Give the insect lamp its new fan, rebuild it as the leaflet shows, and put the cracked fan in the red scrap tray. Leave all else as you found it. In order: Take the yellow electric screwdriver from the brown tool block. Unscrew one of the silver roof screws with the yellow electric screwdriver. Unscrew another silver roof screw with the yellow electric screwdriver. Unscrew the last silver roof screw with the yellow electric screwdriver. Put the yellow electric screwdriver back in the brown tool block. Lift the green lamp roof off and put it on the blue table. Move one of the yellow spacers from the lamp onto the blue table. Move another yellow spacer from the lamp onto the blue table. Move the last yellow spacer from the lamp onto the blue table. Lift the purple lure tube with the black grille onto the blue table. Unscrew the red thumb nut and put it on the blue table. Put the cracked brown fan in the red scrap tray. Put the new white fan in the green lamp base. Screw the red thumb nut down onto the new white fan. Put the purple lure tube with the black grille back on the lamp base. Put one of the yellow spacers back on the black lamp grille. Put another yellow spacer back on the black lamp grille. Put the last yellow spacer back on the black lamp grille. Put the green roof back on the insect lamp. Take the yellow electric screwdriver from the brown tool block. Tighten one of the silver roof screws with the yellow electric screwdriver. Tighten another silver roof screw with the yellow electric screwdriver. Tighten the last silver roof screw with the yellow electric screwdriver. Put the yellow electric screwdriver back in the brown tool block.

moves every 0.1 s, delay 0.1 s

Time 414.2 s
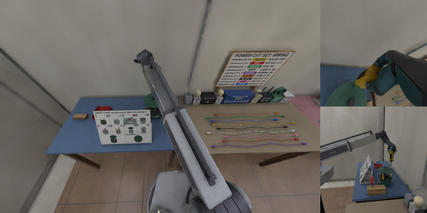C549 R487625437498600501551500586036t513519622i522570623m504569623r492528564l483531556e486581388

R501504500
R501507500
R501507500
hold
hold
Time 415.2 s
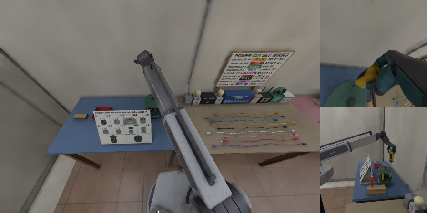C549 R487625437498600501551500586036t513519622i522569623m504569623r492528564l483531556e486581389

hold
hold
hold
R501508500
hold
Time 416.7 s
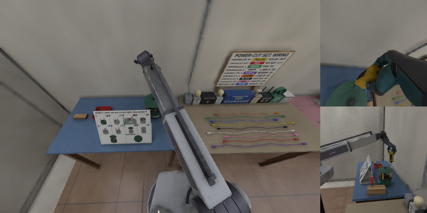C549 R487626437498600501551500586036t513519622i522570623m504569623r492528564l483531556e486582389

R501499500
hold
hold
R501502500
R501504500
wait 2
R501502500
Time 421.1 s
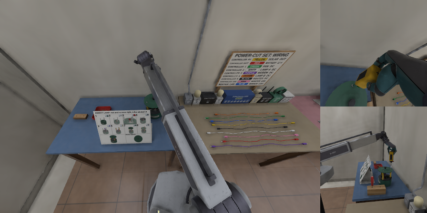C549 R487626437498600501550500586036t510519622i522569623m505570624r492528564l483531556e486582388

R501499500500494500500t511542482
R501499500500494500500
R501499500500495500500
R501497500
R501495500500500501500
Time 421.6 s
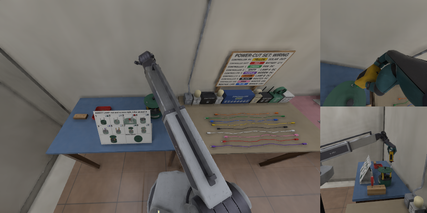C549 R487626437498600500542500591036t514519622i522569623m505569623r492528564l483531556e488582387

R501491500500502501500
R501486500500504500500
R502482500500505500500
R501484499500505500500t504543481i499477493m501479491
R497490493500504500500
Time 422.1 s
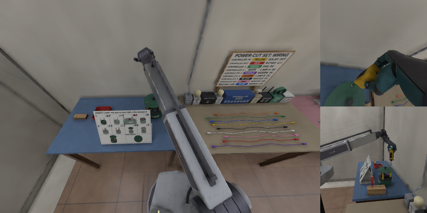C549 R487621437498600500547501588036t517518622i521570623m504568623r492528564l483531556e487578388

R492496486
R487499479500501500500
R484499473t502542482m499480492
R482499469
R481499468500501501500
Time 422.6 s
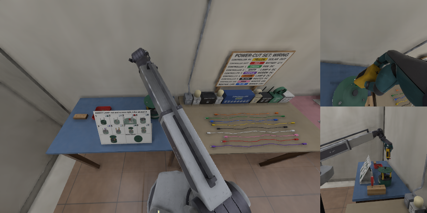C549 R480619427498600501550500587036t516518622i522569623m506569624r492528564l483531556e482576380

R483499470
R486498475499501500500
R489498482499501500500
R493499488
R497499494
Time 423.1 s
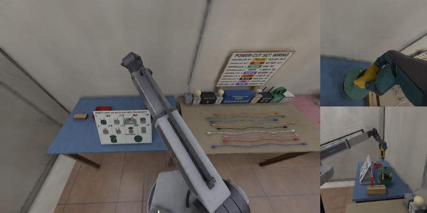C549 R472619414497600501551501586036t515518622i522569623m506569624r492528564l483531556e475576368

hold
hold
hold
hold
R504504499
R506508497
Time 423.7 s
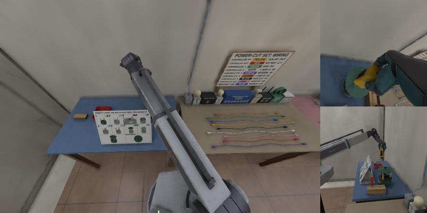C549 R471619413497600501551501586036t515518622i522569623m506569624r492528564l483531556e474576366

R505508498
R503507500
R502507500
R501506500
R501505500t503543482m499479491
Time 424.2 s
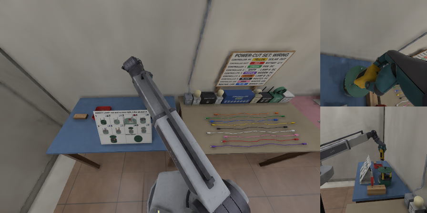C549 R473623412497600501551501586036t515518622i522569623m506569624r492528564l483531556e475580365

R501504500
R501502500
R501503500
R501506500
R501508500
R501509500
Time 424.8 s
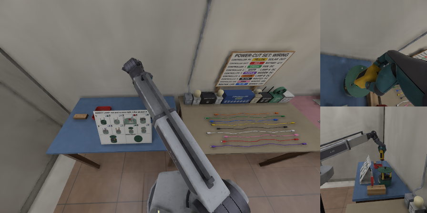C549 R473625412497600501551501586036t514519622i522569623m505569624r492528564l483531556e475581365

hold
Rt507542482i499479494m500477490
R500509501
hold
hold
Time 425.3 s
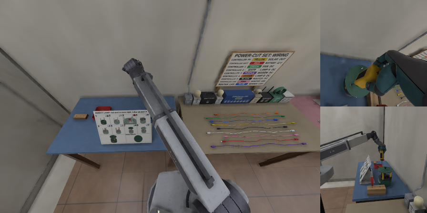C549 R473625412497600501551501586036t513518622i523568623m507569624r492528564l483531556e475582366

hold
R500509501
hold
hold
R501509501
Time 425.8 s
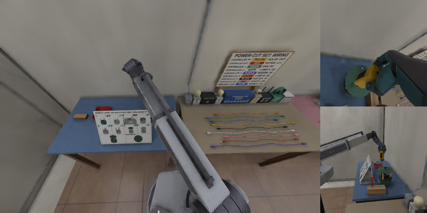C549 R473625413497600501551501586036t513518622i524568623m507569624r492528564l483531556e475582366

hold
hold
R500509500
hold
hold
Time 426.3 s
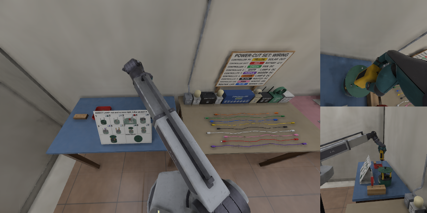C549 R473626413497600501551501586036t513518622i524568623m507569624r492528564l483531556e475582366

R501509501
hold
R500507501
R500505501
R500502500
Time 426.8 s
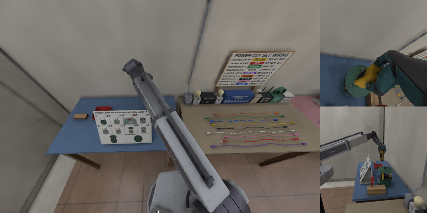C549 R473626413497600501551501586036t513518622i524568623m507569624r492528564l483531556e475582366

R501500500
hold
hold
hold
hold
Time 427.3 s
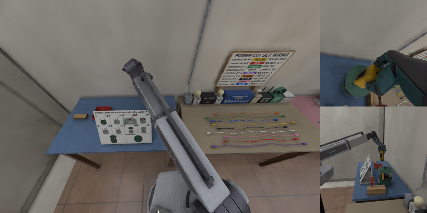C549 R473626412497600501551501586036t514518622i524568623m507569624r492528564l483531556e475582365

R501502500
R501504500
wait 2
R501502501
R501500501
hold
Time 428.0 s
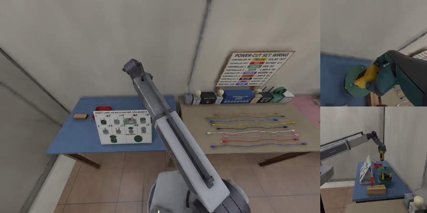C549 R473626412497600501551501586036t514518622i524568623m507569624r492528564l483531556e475582365

hold
hold
hold
R501503500
R501505500
hold
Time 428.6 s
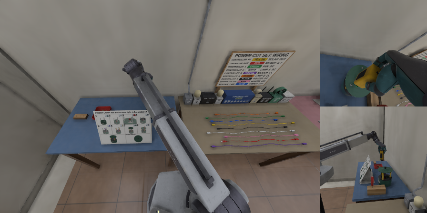C549 R473626412497600501551501586036t514518622i524568623m507569624r492528564l483531556e475582365

hold
R501502500
R501500500
hold
hold
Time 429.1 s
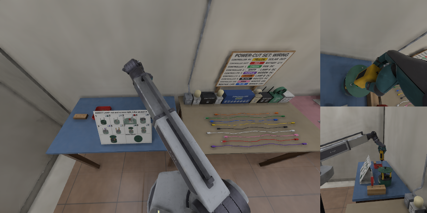C549 R473626412497600501551501586036t514518622i524568623m507569624r492528564l483531556e475582365

Rt505543482
hold
R501502501
R501505500
R501505500
hold
R500503501
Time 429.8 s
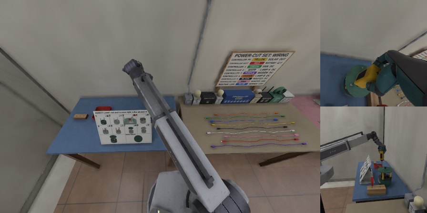C549 R473626412497600501551501586036t512518622i524568623m508569624r492528564l483531556e475583365

R500500501
R501500500
Rt514542483i497482495m497475489
Rt518542482m496474488
Rt520543482i497484495
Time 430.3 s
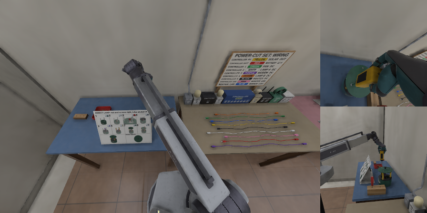C549 R473626412497600501550500586034t502519621i524565622m509570624r492528564l483531556e475583365

Rt522543481
hold
hold
Rt521545480m501476489
Rt516546480m501478491
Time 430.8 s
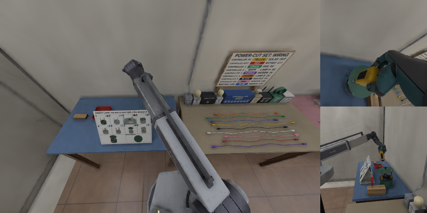C549 R473626413498600503550499587036t516516623i523567623m504567622r492528564l483531556e476583364

Rt508546479i498481494m501480492
Rt502545480i498479494
R500498499
R500494499
R500491500t501545480
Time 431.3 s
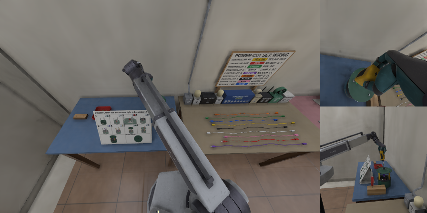C549 R473626412499600502551499586036t519517623i524568623m507567622r492528564l483531556e475583364

R500488500
R501488500
R501486500499500501500t502543481
R501486500
R501491500
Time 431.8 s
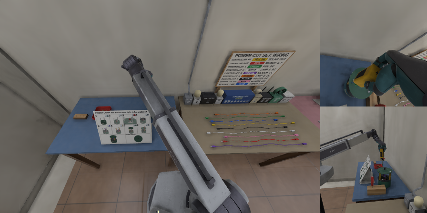C549 R473620412497600500551501586036t517518622i524569623m507569623r492528564l483531556e475578365

hold
hold
Rt502543481m498478490
R502499500
R508499498
R516499495499500499500
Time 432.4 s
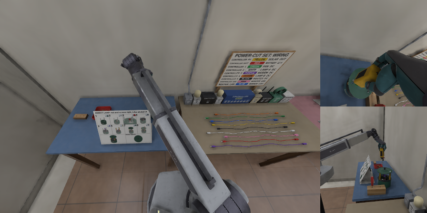C549 R473619412497600500551501586036t514519622i524569623m505569624r492528564l483531556e476576365

R525499492
R531500490499500498500
R535500488498500498500
R536500488498500498500
R534499489498500498500t503542482m500477490
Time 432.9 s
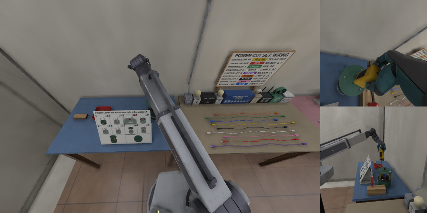C549 R486619408499600498551502586036t514519622i524569623m505569624r492528564l483531556e486576361

R528499490
R521499493499500499500
R514499496499500499500
R508499498
hold
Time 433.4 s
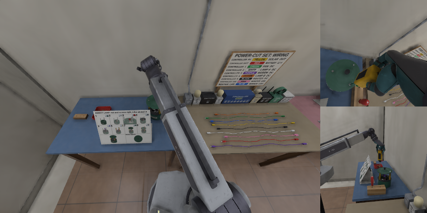C549 R499619403502600496551503586036t512519622i524569623m505570624r492528564l483531556e497576357

hold
hold
R500503502
R499507503
R499509502
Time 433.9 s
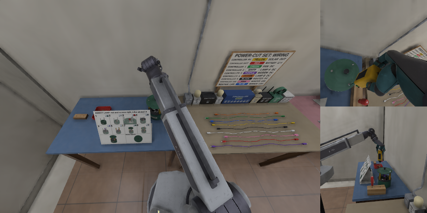C549 R499621403502600496551502586036t511519622i524569623m505570624r492528564l483531556e497578358

R500508501
R501506500
R501505500
R501505500
R501504500
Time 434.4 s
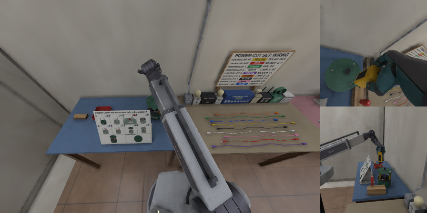C549 R499624403502600496551502586036t511519622i524569623m505570624r492528564l483531556e496581358

R501503500
R501503500
R501506501
R501509501
R501509500t508542482m500476489
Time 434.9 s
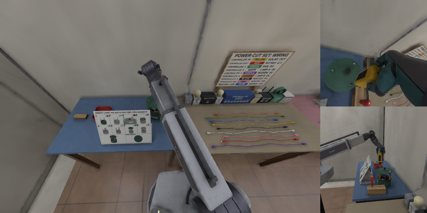C549 R499625404502600496551502586035t509519622i524568623m505570624r492528564l483531556e496582358

R501509500
hold
hold
R500509500
hold
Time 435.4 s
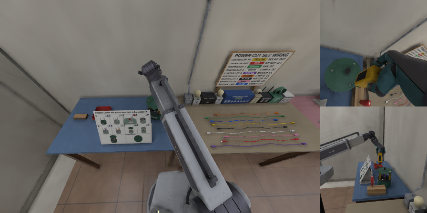C549 R499625404502600497551502586035t507519621i524567623m508570623r492528564l483531556e496582358

hold
R501509500
hold
hold
R500509500
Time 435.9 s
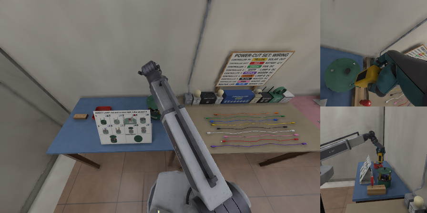C549 R499626404502600497551502586035t507519621i524567623m508570623r492528564l483531556e496582358

hold
hold
R501509500
hold
R500509500
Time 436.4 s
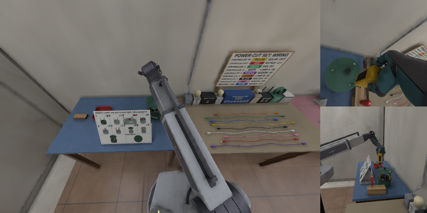C549 R499626404502600497551502586035t507519621i524567623m508570623r492528564l483531556e496583358

hold
hold
R501507500
R501505500
R501503500
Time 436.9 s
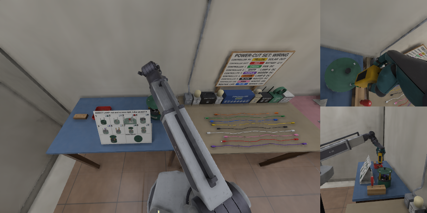C549 R499626404502600497551502586035t508519621i524567623m508570623r492528564l483531556e496583358

R501500500
hold
hold
hold
R501502500
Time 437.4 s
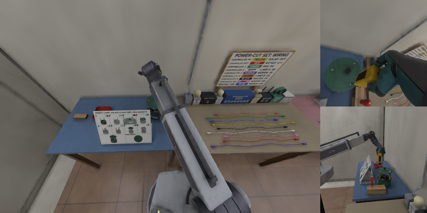C549 R499626403502600496551502586035t509518621i524567623m508570623r492528564l483531556e497582358

R501504500
hold
hold
R500502501
R500500501
R501500500
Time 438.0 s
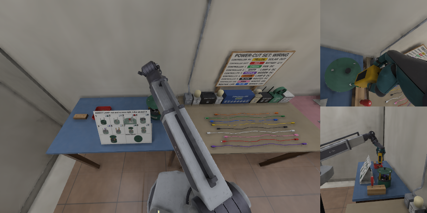C549 R499626404502600496551502586035t509518621i524567623m508570623r492528564l483531556e496583358

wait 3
R501502500
R501504500
hold
hold
R501501500
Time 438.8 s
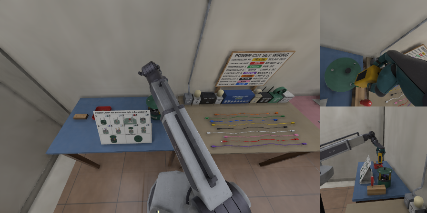C549 R499626403502600496551502586035t508519621i524567623m508570623r492528564l483531556e497583358

R501499500
hold
hold
hold
R501502500
R501504500499501500500
